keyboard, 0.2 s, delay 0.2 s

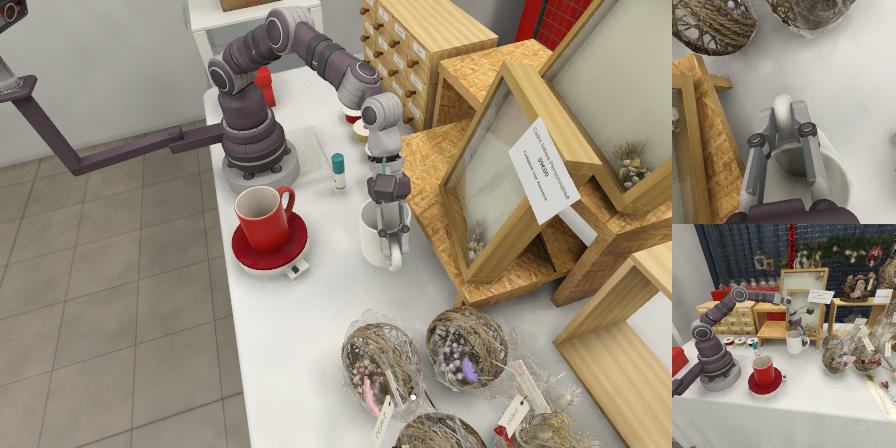R 50 451 331, 8 90 -43, -98 0 -18, 14. Camera 588, -6 77 64, 100 8 0

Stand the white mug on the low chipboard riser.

> r19 w44 i1 q8 j1 x14
